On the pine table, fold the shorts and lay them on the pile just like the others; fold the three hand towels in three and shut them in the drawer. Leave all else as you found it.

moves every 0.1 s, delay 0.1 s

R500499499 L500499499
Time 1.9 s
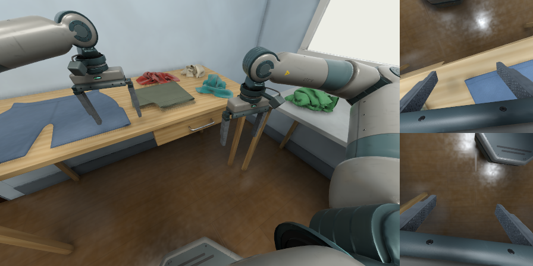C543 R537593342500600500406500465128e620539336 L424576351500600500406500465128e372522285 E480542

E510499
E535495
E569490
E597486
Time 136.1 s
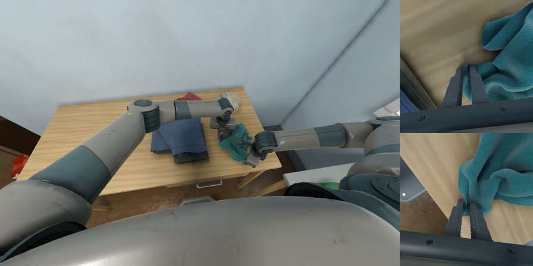C558 R565680316504600508549491587015e642585301 L533680355509600499599491487015e450591324 E491557

R502502503501500499493 L503501498500500499492
R502502502 L503501498
hold
hold
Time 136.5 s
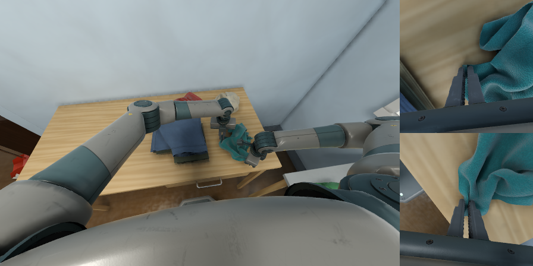C558 R565680317505599509549490586008e642585302 L534680354510599499599490487007e450592324 E491557

hold
hold
R502492501499499500500 L499491498500495501500e499493502
R504482502498498500500 L497481497500490502500e498488505
R505473503498497501500 L495472497500486502500e497483508
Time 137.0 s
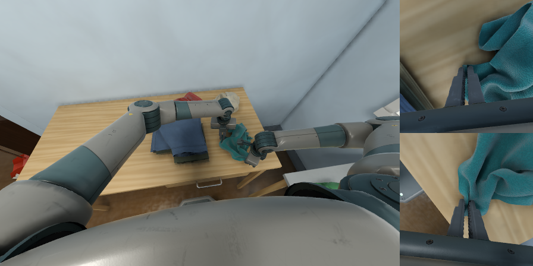C558 R566679317505600509549490587008e642584301 L534680354510600499599490488006e451591324 E491557

R504467502498497501500 L494467496499484503500
R504465503497497501500 L493464496499484503500
R503465503497497501500 L493464496499483503500
R504465505497497501500 L493464497500483503500
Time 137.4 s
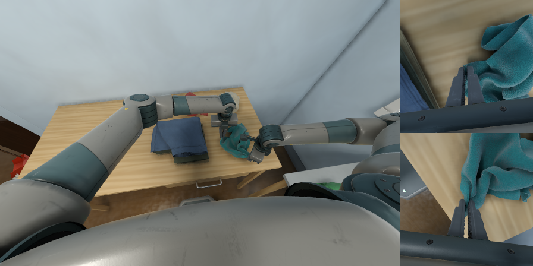C558 R567671318503600507546493588007e644578300 L532671353507600500600493503006e448586326 E491557

R504465505497497501500 L493465497500483503500
R504464506497497501500 L492464496500484503500
R503463506497497502500 L492464496499484503500
R503463507497496502500 L491464495499483504500
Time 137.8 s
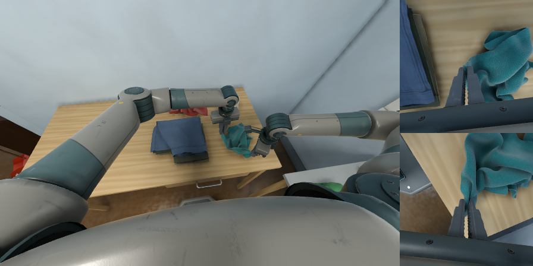C558 R568660320502600503544496590007e647572299 L530660353504600501598496521006e446581328 E491557

R503463507 L491463496499483503500
R504463509500495500500e504480499 L491462496501482501500
R504463510503494499500 L491462497503481499500
R504462511505493498500 L491462497504479497500
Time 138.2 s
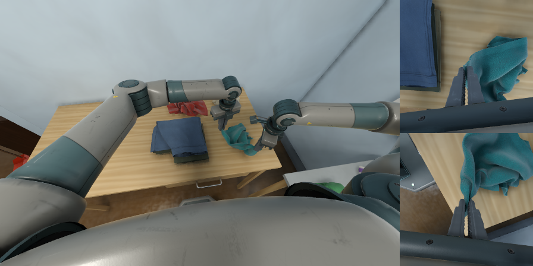C558 R570649322500600501540499592007e649566298 L528649352501600501592499539006e445575330 E491557

R504461512506492498500 L490462496505479496500
R504461514506492498500 L489461497505478495500
R505461516506492498500 L489460496505479495500e480483503
R504460517507492498500 L488460497505478495500e481481503
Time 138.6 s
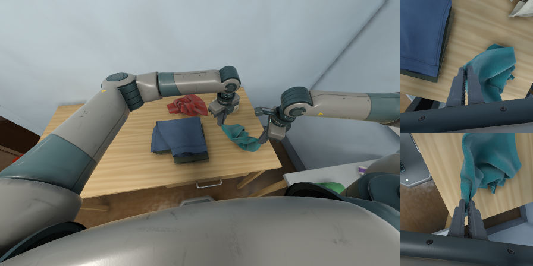C558 R571637326501600507533493594007e651560297 L525637351504600506581493558006e439570331 E491557

R504460517507492498500 L488460497505479495500
R503459518507492498500 L488460497505478495500
R503459518507492498500 L487459497505479495500
R502459519507492498500 L487459497505478495500
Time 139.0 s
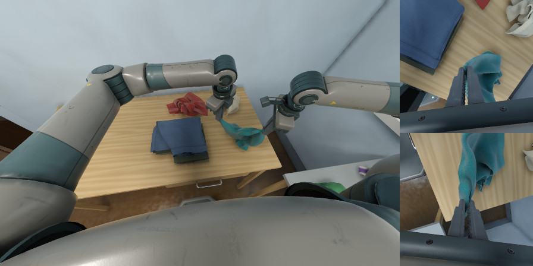C558 R573625332502599514524486596007e651556296 L522625350507599513565485575006e433565332 E491557

R501459519507493498500 L488459497505479495500
R500460519507493498500 L489459497505479495500
R499459519507493498500e497486506 L490460498505479495500
R497460519509492498500e498486505 L490460500507481496500
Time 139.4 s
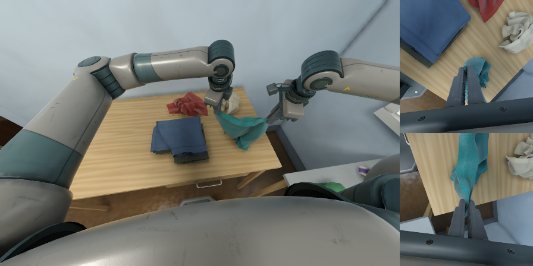C558 R574613338503598521516478596007e652552296 L518612350509597521545478586006e428559332 E491557

R496459520510492499500e497486503 L490460501509484497500
R495459520512493499500 L491459502511486498500e496464500
R495459521512493500500 L491458504512487498500e496457500
R495458522513493500500 L491458504512488498500e498455498
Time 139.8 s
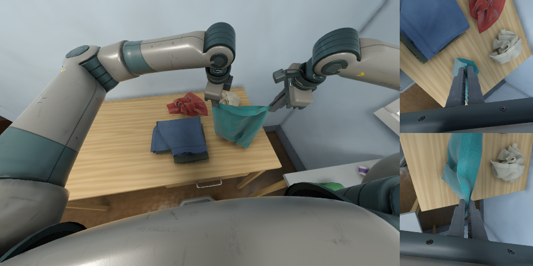C558 R573601345502595531508469595007e651548297 L516600350508595530527469591005e427552332 E491557

R494458523513493500500 L491459505512488498500e498461498
R494459522513493500500 L490459505512488498500e499459496
R493457523513493500500 L491458507512488498500e500453494
R493458522513493499500 L491459507513488499500e502453493
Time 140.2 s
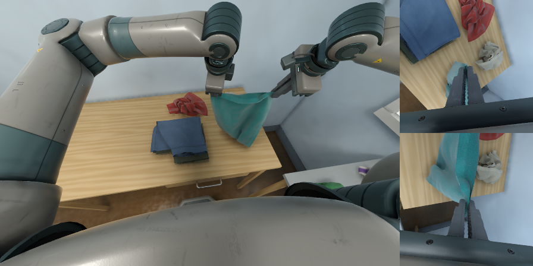C558 R571588352499590543501457590007e651545298 L513588352505590543515456589005e426538332 E491557

R493458521513493499500 L492459506513488499500e504451491
R493459519513494500495 L492459506513488499500e506448488
R494459518513494500500 L492459507512488498500e506451487
R494459517512495500500 L493459507511490499500e504453486
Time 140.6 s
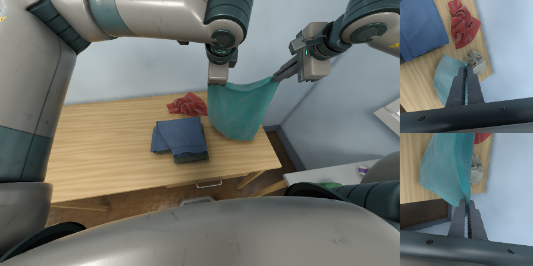C558 R570575359496584555495445583005e650542298 L511575355500583556503444583005e427522329 E491557

R495459516511496500500 L494459507510493499500e503455484
R494460515510498501500 L494460507510495500500e502459484
R494460514510498501500 L494461507510497501500
R494461513510499501500 L494461507510497501500
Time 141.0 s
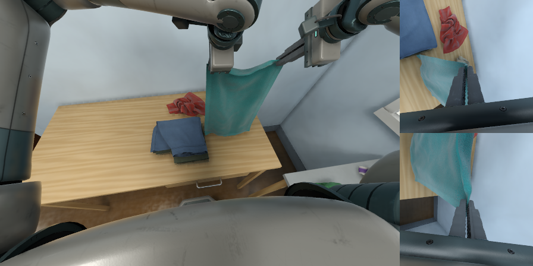C558 R568563365492577564491436576004e649539299 L509563358495576564495435576005e428508325 E491557

R495461513510499501500 L494461508510497501500
R495461512510499501500 L494461508509497501500
R495461511510499501500 L495461509509498500500
R495461511510499501500 L495461509509498500500
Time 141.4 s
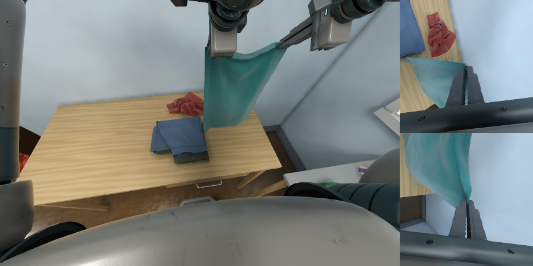C558 R567551369491570571491428569004e648537301 L507551360492569572494428569005e428500321 E491557

R495461510510499501500 L495461510510497501500e501474485
R495462509510499501500 L495462510510497501500e503467480
R496463508510499501500 L496464509510497501500e504469481
R497472505508499501500 L497473506
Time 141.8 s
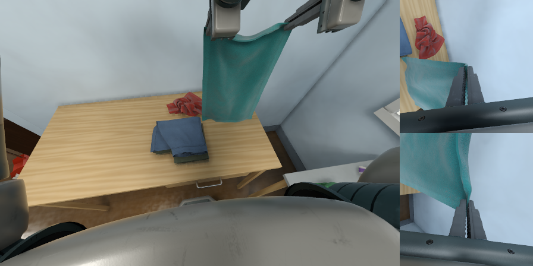C558 R566540373489562577491422562004e647534303 L506540364490562578492422562005e429492316 E491557

hold
L498493501
L498497500
hold
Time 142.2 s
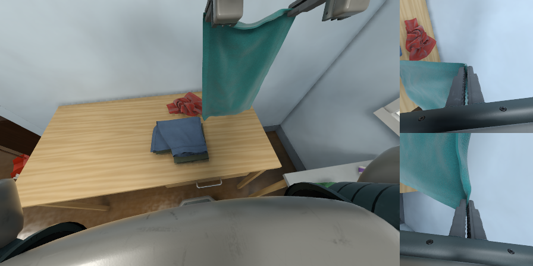C558 R565533375488557581492418557004e646533303 L506533366488557581492418557005e429487313 E491557

hold
hold
hold
R498498498
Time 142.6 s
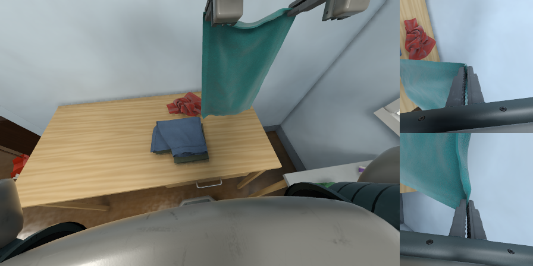C558 R565533375488557581492418557004e646533303 L506533366488557581492418557005e429487313 E491557

R498498497 L499499498
hold
hold
R499498498
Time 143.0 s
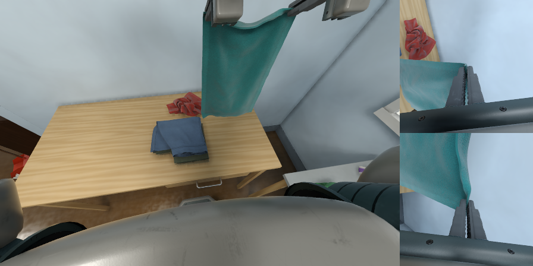C558 R565533375488557581492418557004e646533303 L506533366488557581492418557005e429487313 E491557

hold
hold
hold
hold
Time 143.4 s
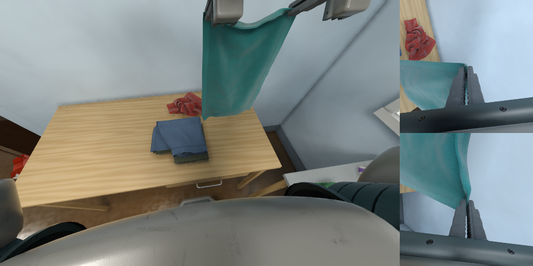C558 R565533374488557581492418557004e646533303 L506533366488557581492418557005e429487313 E491557

hold
hold
hold
hold
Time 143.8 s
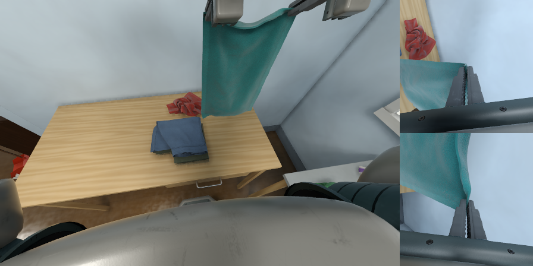C558 R565533375488557581492418557004e646533303 L506533366488557581492418557005e429487313 E491557

hold
hold
hold
hold
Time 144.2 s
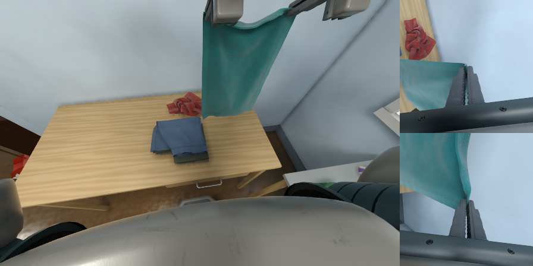C558 R565533375488557581492418557004e646533303 L506533366488557581492418557005e429487313 E491557

hold
hold
hold
hold
